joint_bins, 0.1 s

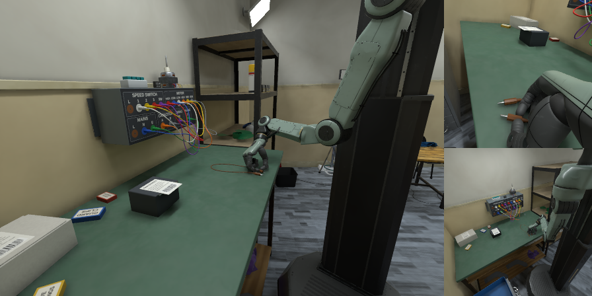R joints 103 11 83 42 -108 -65, 131 -382 797, 16 41 -90, 93 -36 0, 0, tips 23 41 128, 25 67 129, 8 52 84, -13 49 75. Torso joints 687. Base. Camera 868 90 1173, -69 -67 -28, -69 73 -3

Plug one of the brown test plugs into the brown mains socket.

128 128 128 128 128 128 0 128 128 128 128 128 128 128 128 128 128 128 127 128 128 128 128
